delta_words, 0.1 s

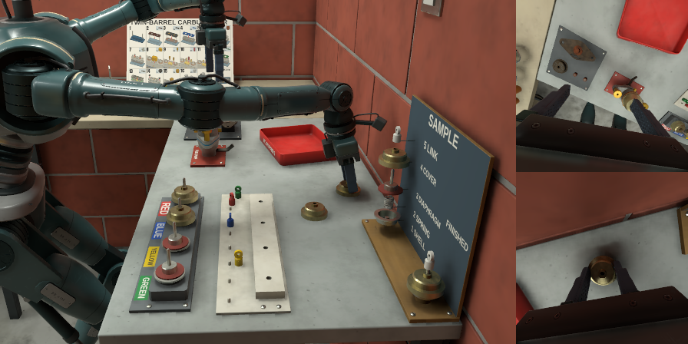R 213 479 1012, 24 97 3, 3 2 -100, 42. L -119 299 1333, 0 100 0, 30 0 -96, 110. Base. Camera 504, 0 41 91, 100 0 0

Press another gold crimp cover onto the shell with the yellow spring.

R left 1 up 29 near 1 tipaway 0 close 10 L right 0 B500500500
